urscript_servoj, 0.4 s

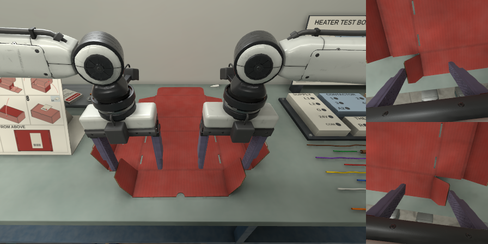R joints 105 33 -97 111 103 -85 76, 398 -99 81, 0 2 -100, 1 -100 -2, 100. L joints 112 34 -105 112 107 -80 76, 395 113 81, 0 -2 -100, 2 -100 2, 101. Torso joints 359. Base. Head 0 42. Camera 152 0 435, 74 0 -67, 0 -100 0
servoj([1.8322, 0.5753, -1.6921, 1.9366, 1.7903, -1.4913, 1.3325]) # right
rq_move(55) # right
servoj([1.9566, 0.5978, -1.8360, 1.9633, 1.8607, -1.3984, 1.3199]) # left
rq_move(53) # left
set_torso([0.359])
set_base([0.000, 0.000, 0.0000])
set_head([0.0012, 0.7341])

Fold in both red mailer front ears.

servoj([1.8252, 0.5634, -1.6818, 1.9269, 1.7943, -1.4767, 1.3296]) # right
rq_move(163) # right
servoj([1.9475, 0.5887, -1.8242, 1.9511, 1.8667, -1.3841, 1.3164]) # left
rq_move(153) # left
set_base([0.000, 0.000, -0.0003])
